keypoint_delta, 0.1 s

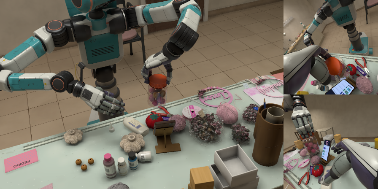R -154 701 937, 74 59 32, 47 -13 -87, 93, tips 15 -9 122, 21 102 119, 4 104 123, -13 104 120, -28 101 99. L 13 617 940, 0 100 1, 91 0 -42, 59, tips 15 -9 123, 22 -83 123, 4 -84 123, -12 -77 119, -28 -77 107. Camera 876, -5 59 81, 100 8 0

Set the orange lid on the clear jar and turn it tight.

R504477508448543484471542499t500500500i500500500m500500500l500500501 L521501492491501525507501474t501467491i499524497m501515497r501503500l500500500
